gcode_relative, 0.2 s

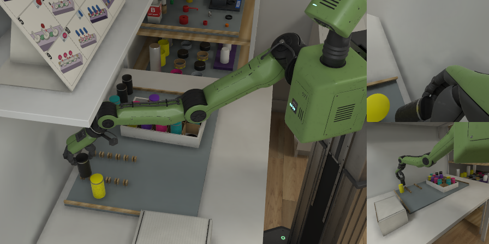R 736 -305 140, -1 -25 -97, 100 3 -1, 37, tips 15 18 124, 24 71 126, 7 71 125, -10 40 59. Base. Camera 768 867 1293, -24 -71 -66, -95 32 0

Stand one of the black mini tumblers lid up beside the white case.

G91 G1 X-31.8 Y-33.0 Z17.6 A0.7 B0.6 C-7.4 S22.8
